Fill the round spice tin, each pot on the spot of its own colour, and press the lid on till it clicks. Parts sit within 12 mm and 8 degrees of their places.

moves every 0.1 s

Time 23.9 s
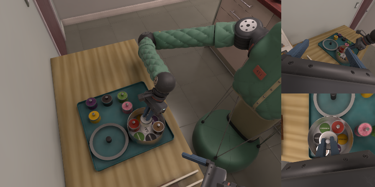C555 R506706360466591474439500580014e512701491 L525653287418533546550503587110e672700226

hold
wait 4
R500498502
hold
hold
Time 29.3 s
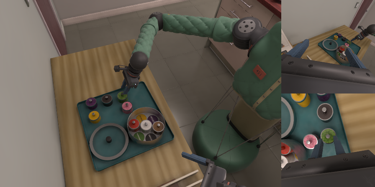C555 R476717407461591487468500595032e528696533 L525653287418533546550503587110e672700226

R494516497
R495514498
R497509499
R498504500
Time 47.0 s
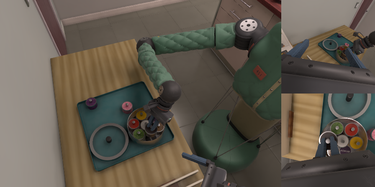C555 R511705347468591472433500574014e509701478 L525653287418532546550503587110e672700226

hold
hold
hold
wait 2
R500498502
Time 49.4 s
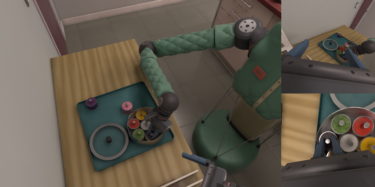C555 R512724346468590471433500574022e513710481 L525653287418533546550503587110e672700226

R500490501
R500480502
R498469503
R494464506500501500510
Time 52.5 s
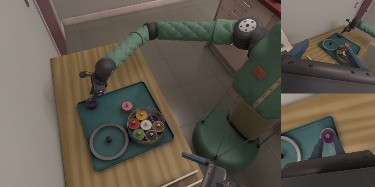C555 R435717397457589487470500595032e517697512 L525653287418533546550503587110e672700226

hold
hold
R497505499
R494512498
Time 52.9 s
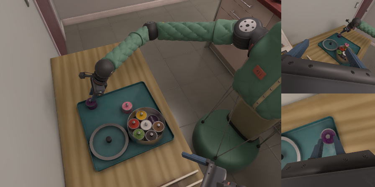C555 R434718396457589487470500595032e517697512 L525653287418533546550503587110e672700226

R493516497
R494514497
R496510498
R498504499
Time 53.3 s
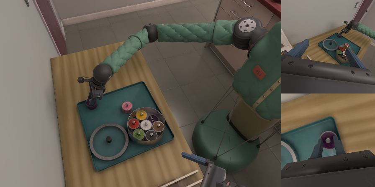C555 R431724395457589487470500595032e517700510 L525653287418533546550503587110e672700226

R500500500
hold
R501498500500500500475
R501498500
hold
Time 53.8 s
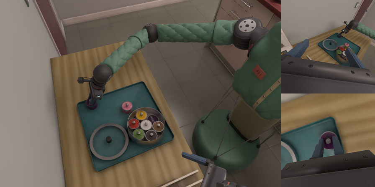C555 R431725395457589487470500595015e517700510 L525653287418533546550503587110e672700226

hold
R501497500
R504491500
R508483499500499500500
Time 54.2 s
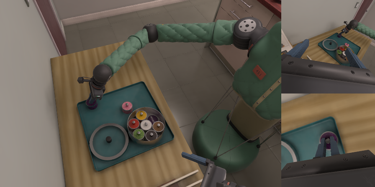C555 R431724395457589487470500595014e517700510 L525653287418533546550503587110e672700226

R519478496500498500500
R531478492500497500500
R540480489500496500500
R545482488500495500500
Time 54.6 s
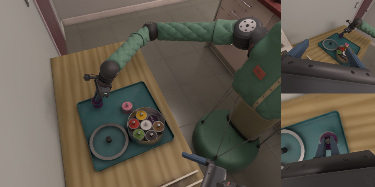C555 R443715392457589485466500594014e517697512 L525653287418533546550503587110e672700226

R548484488500495500500
R548487488500495500500
R550488487500494499500e499500499
R550489487500494499500e498499496
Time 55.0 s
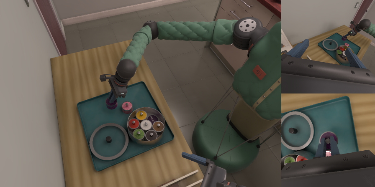C555 R463710386458589482458499591014e518697513 L525653287418533546550503587110e672700226

R550489486500495499500
R551490486500495500500
R550492487500494500500
R550494487500494500500
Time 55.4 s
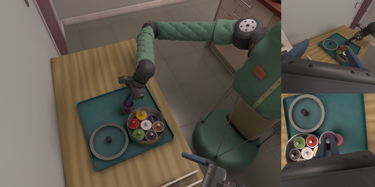C555 R485706380460589478451499587014e517697512 L525653287418533546550503587110e672700226

R550495487500494499500
R549496487500495499500
R546498488500495500500
R538500490500496500500
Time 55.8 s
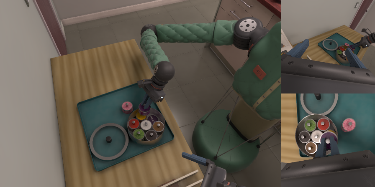C555 R506705375462589475444499583014e515699506 L525653287418533546550503587110e672700226

R528501493499497500500
R520501495499498500500
R510500498500499499500
R504499500
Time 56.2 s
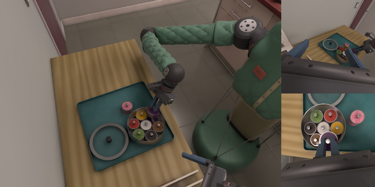C555 R515706372463589474442500581014e515700502 L525653287418533546550503587110e672700226

hold
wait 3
R500499502
hold
hold
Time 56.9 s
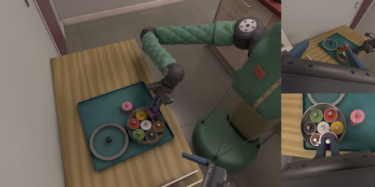C555 R515706372464589474442500581014e515700503 L525653287418533546550503587110e672700226

hold
R501507501
R501517500
R501526500
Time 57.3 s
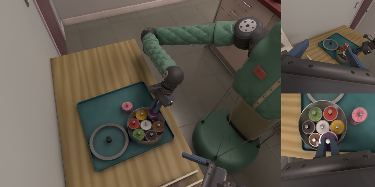C555 R515711372464589474442500581014e516702503 L525653287418533546550503587110e672700226

R501530501e506513507
R501527502
R500519501
R501511501
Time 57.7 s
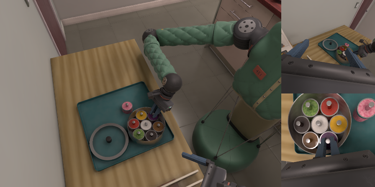C555 R515722372464589474442500581014e518707506 L525653287418533546550503587110e672700226

R501505501500500501510
R501501501500500501508
hold
hold
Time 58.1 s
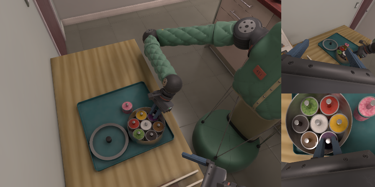C555 R515724372463589474442499581022e518708507 L525653287418533546550503587110e672700226

hold
hold
R500490501
R500479500
R497468498
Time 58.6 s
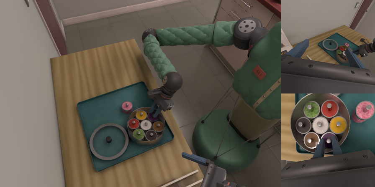C555 R515718372463589474442500581022e517706506 L525653287418533546550503587110e672700226

R490463495500500500524
R476466488
R464476481
R456491478500501499500
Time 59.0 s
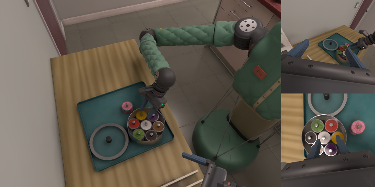C555 R502706365463589474442500581046e513700498 L525653287418533546550503587110e672700226

R453503477
R454512476499501500500e495501478
R456515477499501501500e496504478
R456518477e497507474
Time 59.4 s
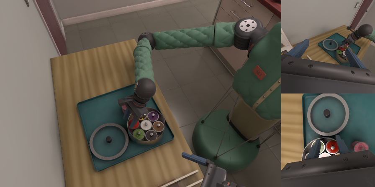C555 R482711355464590474443500582046e511700490 L525653287418533546550503587110e672700226

R458521478500501501500
R462520481
R467519483
R475514487499501501500
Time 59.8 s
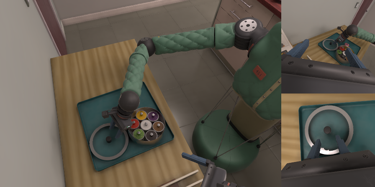C555 R466720346463590475444500583046e510703481 L525653287418533546550503587110e672700226

R484510492
R492505496
hold
R500498502500500500500
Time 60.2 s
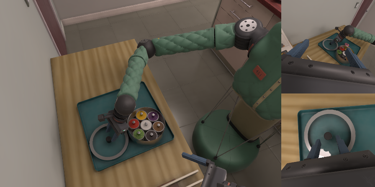C555 R463722344463589475444500583046e510704478 L525653287418533546550503587110e672700226

hold
R500500501
R498506499
R495512497
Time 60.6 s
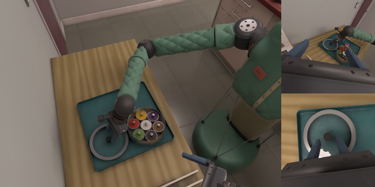C555 R462724344463589475444500583046e510704478 L525653287418533546550503587110e672700226

R493515497
R494514497
R496510498
R498504499
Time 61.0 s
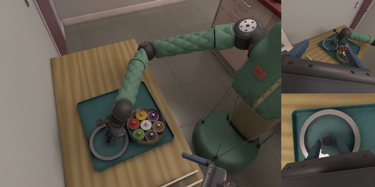C555 R459730342463589475444500583046e511706476 L525653287418533546550503587110e672700226

hold
R501499501
R501499501500500500466
hold
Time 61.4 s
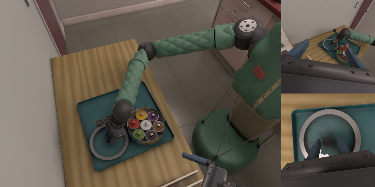C555 R459731342463589475444500583046e511707476 L525653287418533546550503587110e672700226

hold
hold
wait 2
R500497501
R500490501
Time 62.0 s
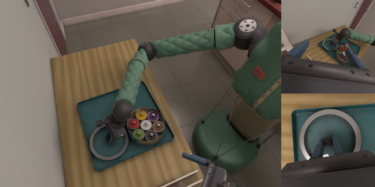C555 R459730342463589475444500583026e511707476 L525653287418533546550503587110e672700226

R501480501
R501469502
R501460502
R502453502
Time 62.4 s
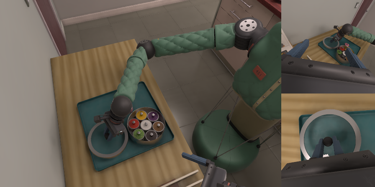C555 R459719342463589475444500583026e509701475 L525653287418533546550503587110e672700226

R506454503
R517459508
R531466513499499500500
R540478517500498500500
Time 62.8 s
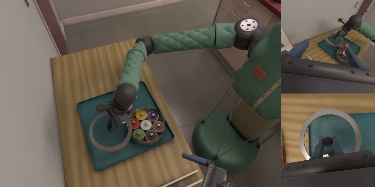C555 R467702345463589475444500583026e508695477 L525653287418532546550503587110e672700226

R544489518500498500500
R546497518500498500500
R546503519500498500500
R545509519500498499500
